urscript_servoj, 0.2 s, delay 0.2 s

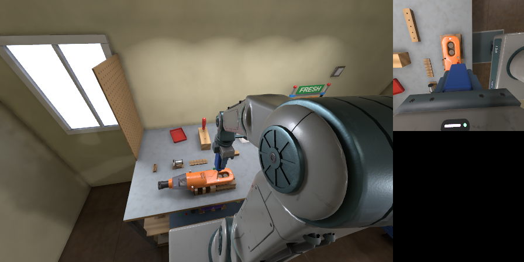R joints 19 -6 11 133 0 53 -99, 356 -41 1034, -1 -2 -100, -100 -1 1, 42. Torso joints 507. Base. Head -10 40. Camera 8 136 1528, 75 -13 -65, -17 -99 0
servoj([0.3334, -0.1063, 0.1963, 2.3235, 0.0021, 0.9298, -1.7216])
rq_move(158)
set_torso([0.507])
set_base([0.000, 0.000, 0.0000])
set_head([-0.1709, 0.7009])

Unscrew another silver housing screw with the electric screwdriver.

servoj([0.3368, -0.1036, 0.1928, 2.3252, 0.0015, 0.9248, -1.7261])
rq_move(182)
set_base([0.000, 0.000, -0.0002])
set_head([-0.1723, 0.7006])
